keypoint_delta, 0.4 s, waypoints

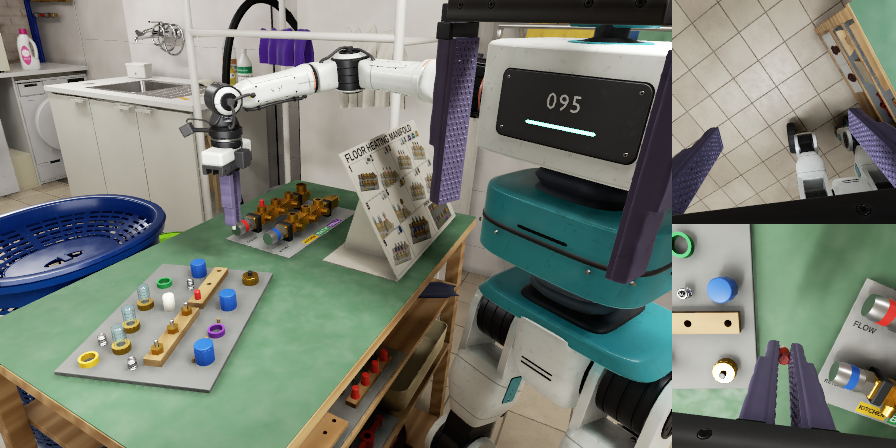R -225 413 959, 0 100 0, 30 0 96, 11. L 125 121 288, 0 100 0, -55 0 83, 128. Base. Camera 1328, 0 41 91, 100 -1 0

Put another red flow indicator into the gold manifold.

R533491637494501508505501493 L500500500500500500500500500 B500500500
